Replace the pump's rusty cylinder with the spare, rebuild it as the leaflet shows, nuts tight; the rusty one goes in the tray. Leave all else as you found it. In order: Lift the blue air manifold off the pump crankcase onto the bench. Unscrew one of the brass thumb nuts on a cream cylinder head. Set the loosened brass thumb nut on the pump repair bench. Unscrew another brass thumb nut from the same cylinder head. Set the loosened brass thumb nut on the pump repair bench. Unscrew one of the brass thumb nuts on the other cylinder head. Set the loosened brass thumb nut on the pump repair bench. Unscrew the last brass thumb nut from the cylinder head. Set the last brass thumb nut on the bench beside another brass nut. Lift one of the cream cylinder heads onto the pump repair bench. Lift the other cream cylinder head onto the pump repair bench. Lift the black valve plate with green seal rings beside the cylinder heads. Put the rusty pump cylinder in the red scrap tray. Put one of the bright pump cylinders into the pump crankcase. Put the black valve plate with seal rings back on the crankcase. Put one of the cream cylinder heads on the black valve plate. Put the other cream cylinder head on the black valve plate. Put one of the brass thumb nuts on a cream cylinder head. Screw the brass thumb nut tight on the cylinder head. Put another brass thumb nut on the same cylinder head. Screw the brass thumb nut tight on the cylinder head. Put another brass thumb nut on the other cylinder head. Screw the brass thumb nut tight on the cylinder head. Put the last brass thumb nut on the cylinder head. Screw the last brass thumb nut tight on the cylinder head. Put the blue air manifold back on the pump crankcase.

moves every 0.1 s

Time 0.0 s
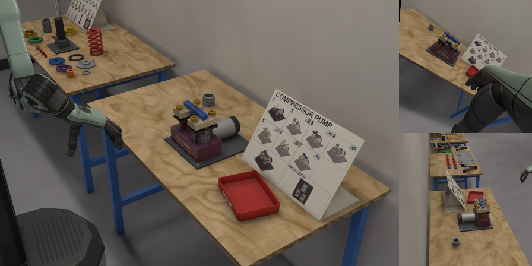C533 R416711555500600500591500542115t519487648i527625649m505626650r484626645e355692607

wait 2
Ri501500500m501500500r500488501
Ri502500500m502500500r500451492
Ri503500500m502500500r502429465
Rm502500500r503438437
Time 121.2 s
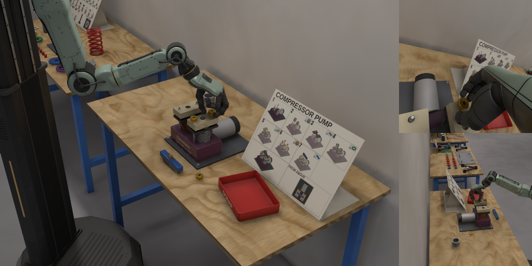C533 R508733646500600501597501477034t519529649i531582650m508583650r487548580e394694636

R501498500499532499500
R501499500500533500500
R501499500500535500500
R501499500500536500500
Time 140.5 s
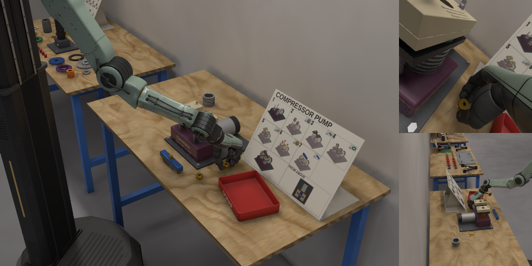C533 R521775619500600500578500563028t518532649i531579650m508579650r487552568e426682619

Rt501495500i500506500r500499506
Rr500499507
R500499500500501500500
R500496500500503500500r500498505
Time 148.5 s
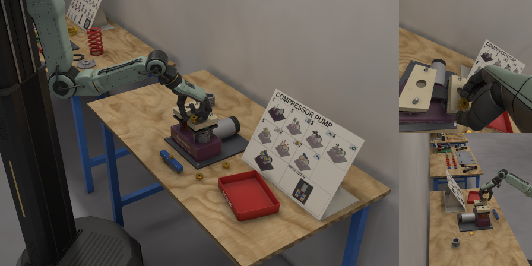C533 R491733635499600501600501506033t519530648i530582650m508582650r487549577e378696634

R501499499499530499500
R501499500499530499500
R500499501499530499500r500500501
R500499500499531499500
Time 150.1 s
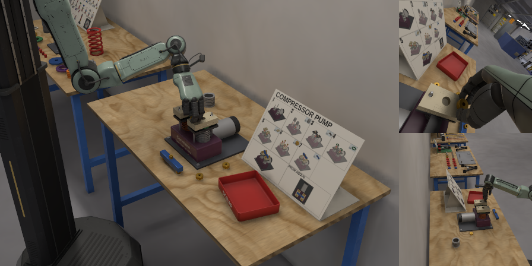C533 R491733635500600500542500409019t521536648i531575650m508573649r487548578e394694639

R499500499500461499500t500516496i499493498m500495498r500500496
R499499499500464499500t500517495i499492498m500494498r500500497
R500499499500466499500r500500497
R500500499500467499500t499517495i498490497m500493498r500501497
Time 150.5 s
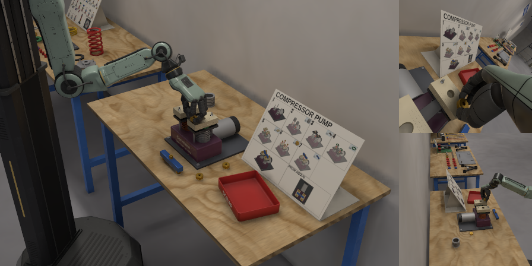C533 R491733635499600500583500445018t521537648i531575650m508573649r487548574e381696635

R500499499501468499500r500501497
R500499499501469499500
R500500500500470499500r500501497
R500500500500471500500
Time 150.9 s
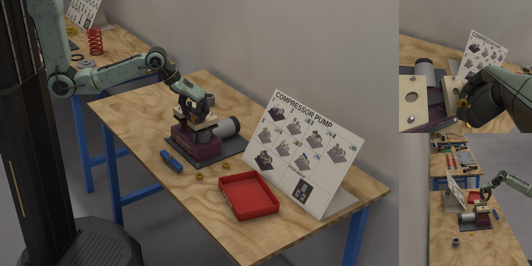C533 R491733635500600500599500489018t520537648i531575650m508573649r487549570e377696634

R500500499501470500500
R500500500501470500500m500492497r500501498
R499500500500471500500
R499500500500469500500
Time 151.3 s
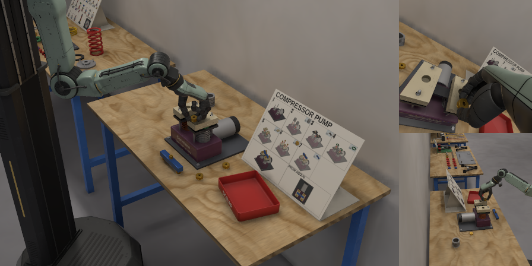C533 R491733635500600499594500533018t520537648i531575650m508574649r487551568e382696634

R499500500501467500500
R499500500501466501500
R499500500500463501500
R499500500500459501500
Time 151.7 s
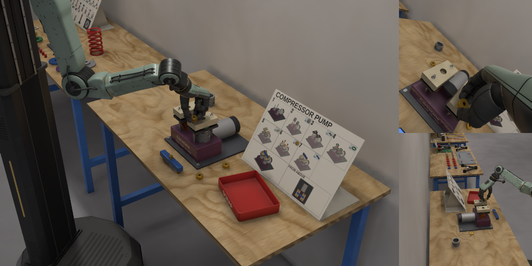C533 R491733635501600500564500577018t519537648i531575650m508574649r487551567e394694630

R499500500500458501500
R499500500500462501500
R499499500500469501500t500512497i499493498m500494497r500501500
R499499500500481501500t500503499i500498499m500498499r500501500
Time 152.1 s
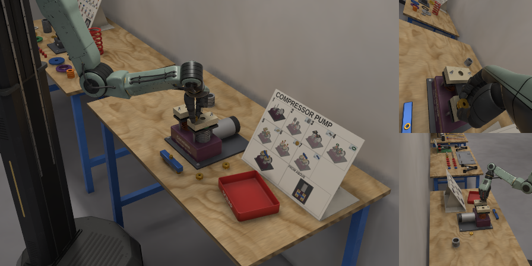C533 R491732635500600500512500599018t519537648i531575650m508574649r487551567e410690625

R499500500500495500500t501500500i500501500m500501500r500499500
R498500500500513500500t501500500r500499500
R498500499500528500500t500500499i500501500m500501500
R499500499500538500500t501500500i500502500m500501500
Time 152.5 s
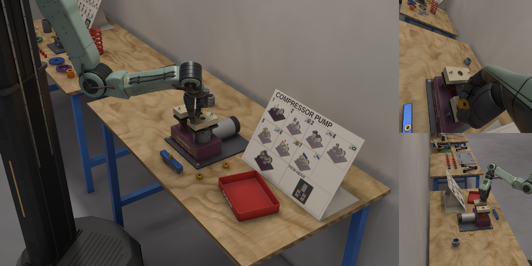C533 R491732635500600500526500597022t519535648i531576650m508576650r487551567e407691626

R500500500499543500500t500497500i500504500m500502500
R500500500499543500500t500494500i500506500m500506500r500499504
R501499499500540499500t500495500m500506499r500499506
R501499499500538498500m500505500r500497508
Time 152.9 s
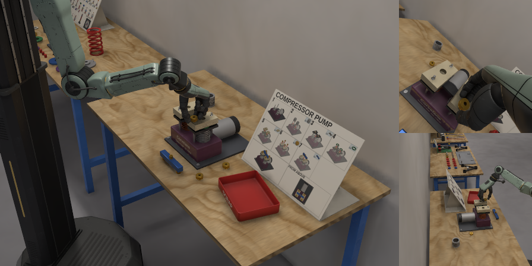C533 R491733635499600500577501564032t519530648i531582650m508582650r487550571e390695631

R500499500500536498500m500501500r500499507
R500499500500533499500r500499506
R501499500499531499500
R501499500499531499500r500500502
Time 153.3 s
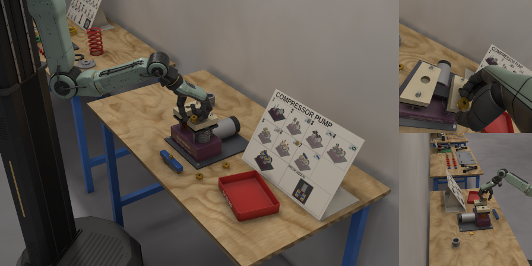C533 R491733635499600500598501518034t519530648i531582650m508583650r487548578e380696634

R501498500500531499500
R501499500500530499500r500500501
R501499500499529499500
R500499500499530499500
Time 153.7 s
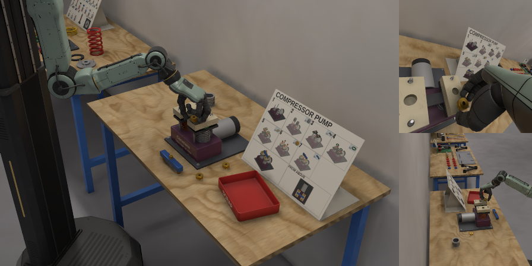C533 R491733635499600501596501472034t519529648i531582650m508583650r487548580e377696635

R501499500499531499500
R501499501500531500500
R501500501500532500500
R501500500499535501500
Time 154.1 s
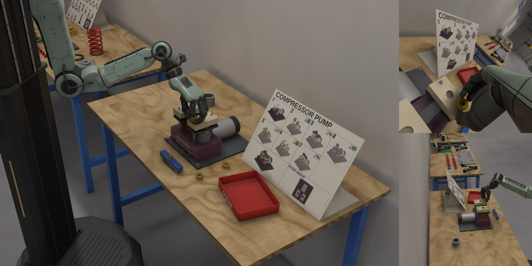C533 R491732635501600501572500431034t519529648i531582650m508583650r487548580e384696636

R500500500500538501500t501499500
R501499501500537501500t501503500i500497500m500497500
R501499500500534501500t500506500i500493500m500493500
R500499500500525501500t500510500i500490500m500490500
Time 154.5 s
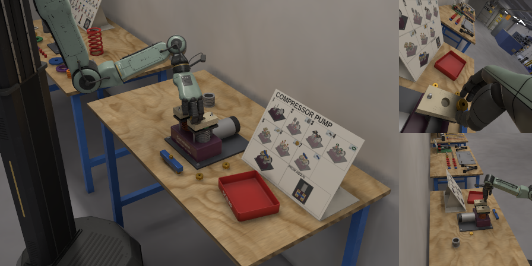C533 R491732635501600500525500403029t520532648i531580650m508580650r487548580e398693641

R500500500500512501500t500501500i500499500m500499500
R500500500500504501500t501506498i499500499m500500499r500501498
Rt502512496i499497498m500498498r500500496
Rt502517495i499494498m499494497
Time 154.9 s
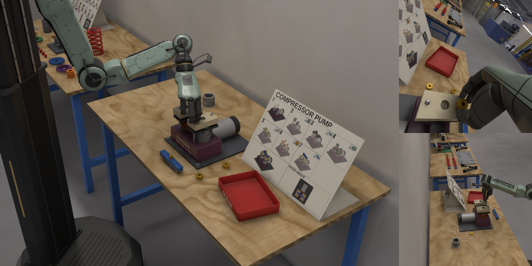C533 R491732635500600500513500401022t519535648i530576649m508577649r487549578e401693642

Rt502515496r500500496
Rt502516496i499492498m500495499r500500497
R501499498500491500500m500496499r500500497
R501499498500478500500r500501497
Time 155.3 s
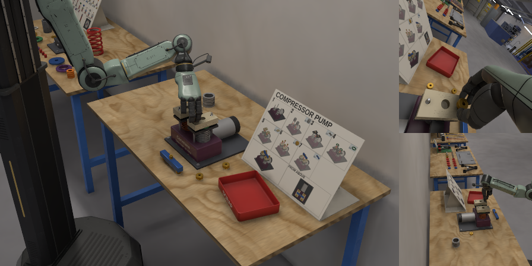C533 R491733635500600500518500402019t519536648i531575649m508573648r487548574e400693641

R500500498500468500500t502516496i499492498r500501497
R500500499500463499500t502517495r500501497
R500500499500461499500r500501497
R501500499500463499500
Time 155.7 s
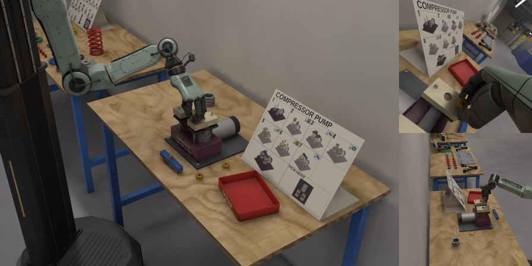C533 R491732635499600500565500424018t519537648i531576649m508573648r487550570e387695637

R501500499500465499500
R500500499500467499500r500501498
R500500500501468499500
R501500500501469499500
